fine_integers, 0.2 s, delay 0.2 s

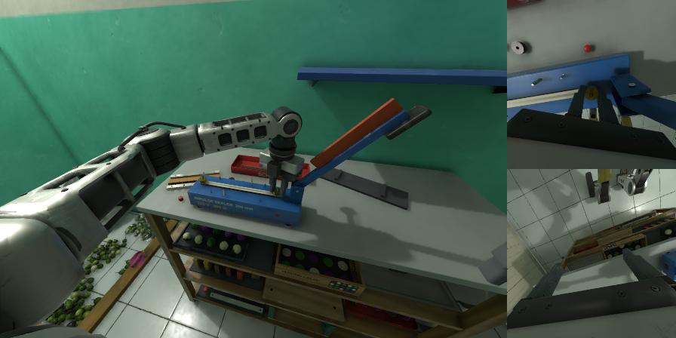R 319 -251 221, 0 0 -100, 0 100 0, 110. L 508 113 92, 0 0 -100, -27 -96 0, 23. Base. Camera 122 34 430, 77 32 -56, 38 -93 0
31895,-25060,22089,-33,31386,15,11000,50823,11313,9215,-31085,4274,20,2339,0,0,0

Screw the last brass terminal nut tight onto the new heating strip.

31896,-25058,22094,-35,31385,14,11000,50821,11311,9219,-31085,4275,20,3439,20,-11,-2
